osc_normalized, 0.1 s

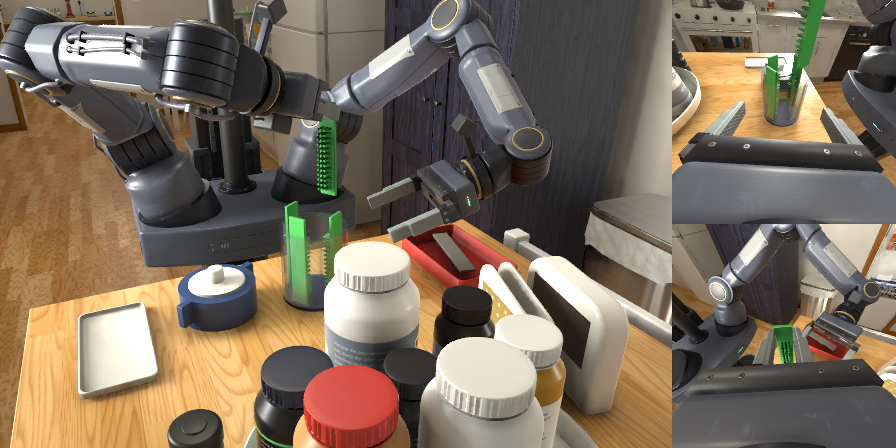R 475 21 276, -51 77 -39, 83 55 0, 25. L 512 104 120, -20 -92 -34, -98 21 0, 110. Base. Camera 1164 -245 443, -84 35 -41, 39 92 -2

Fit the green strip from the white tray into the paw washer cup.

[-0.003, -0.002, -0.043, 0.013, -0.001, 0.014, 1.00, -0.029, -0.012, -0.012, -0.016, -0.010, 0.069, -1.00, 0.000, 0.000, 0.000]
